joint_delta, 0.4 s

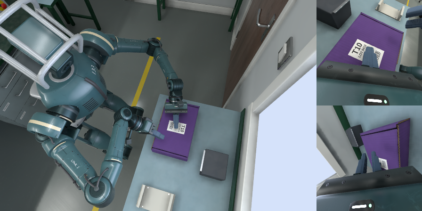R joints 96 30 -104 133 -141 95 21, 444 -91 150, 77 -7 -64, -63 8 -77, 14. L joints 55 35 -62 99 -97 50 -27, 500 -2 87, 21 -77 -60, -97 -25 -1, 0. Torso joints 294. Base. Camera 551 -303 1024, -16 38 -91, 96 27 -6

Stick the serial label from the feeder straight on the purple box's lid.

R513543507517512494483500 L482529491573460494559501 B500500500
